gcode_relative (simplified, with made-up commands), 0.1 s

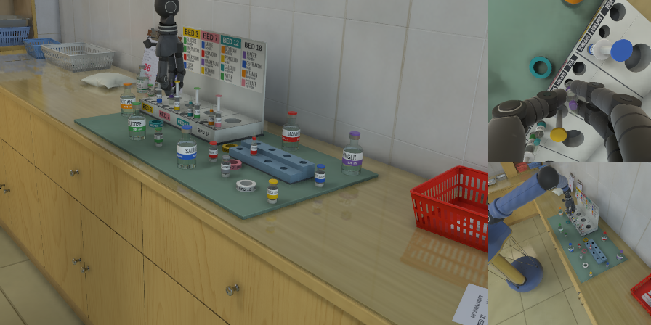R 608 -632 124, 6 -2 -100, 98 -21 6, 3, tips 0 -15 176, 15 10 178, -15 12 178. Base. Camera -1157 -1157 544, 93 14 -34, 17 -99 4

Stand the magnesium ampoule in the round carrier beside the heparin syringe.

G91 G1 X-0.2 Y0.0 Z-1.6 A0.0 B0.0 C0.0 S0.0
